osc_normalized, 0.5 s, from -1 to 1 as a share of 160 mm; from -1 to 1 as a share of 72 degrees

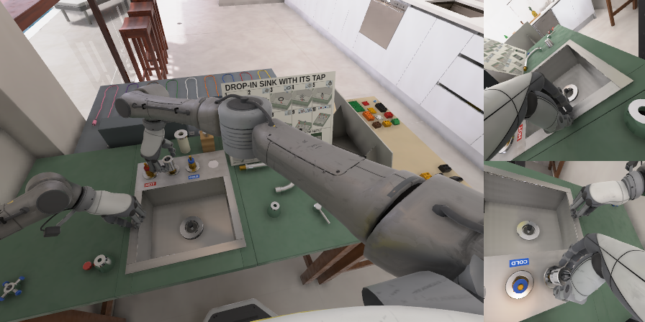R 660 140 913, 24 -20 -95, -72 62 -31, 40, tips 14 22 134, 25 79 136, 7 78 136, -11 43 71. L 465 258 870, 0 -1 -100, 0 100 -1, 5, tips 17 -40 135, 26 -61 135, 8 -61 135, -11 -44 71. Base. Head -12 50. Camera 130 -13 1496, 63 -14 -77, -21 -98 0

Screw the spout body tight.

[0.000, 0.010, -0.001, -0.002, 0.001, -0.098, 0.64, 0.003, 0.027, -0.002, 0.001, -0.055, -0.002, 0.000, -0.028, -0.002, 0.000, 0.000, 0.000, 0.000, 0.000, 0.000, 0.000, 0.000, 0.000, 0.84, 0.000, 0.000, 0.000, 0.000, 0.000, 0.000, -0.009, 0.000, -0.006, 0.000, 0.000, 0.000, 0.000, 0.000, 0.000, 0.000, 0.000]
